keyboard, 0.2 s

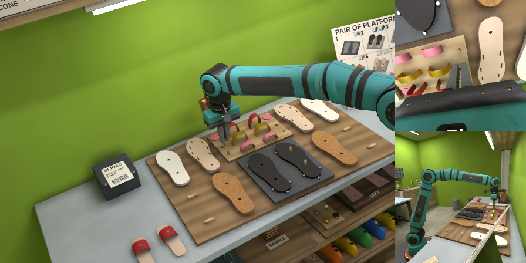R -23 858 1134, 0 100 0, -90 0 -43, 6. Camera 1746, -8 58 81, 99 13 0

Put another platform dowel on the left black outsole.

> d33 r7 s35 x6
